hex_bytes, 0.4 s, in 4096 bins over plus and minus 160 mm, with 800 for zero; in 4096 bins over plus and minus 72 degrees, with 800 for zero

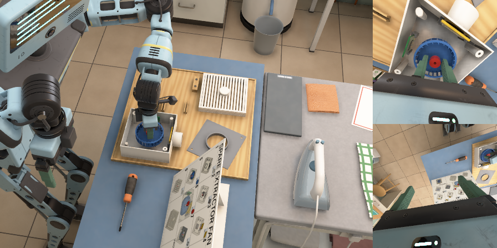R -242 905 581, 0 100 0, 21 0 98, 110. L -76 1367 1005, 0 100 0, 15 0 -99, 34. Base. Camera 1434, 3 80 60, 100 -4 0

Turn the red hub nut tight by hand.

8008008008008008000008007FC80180C7FE400D85800800800
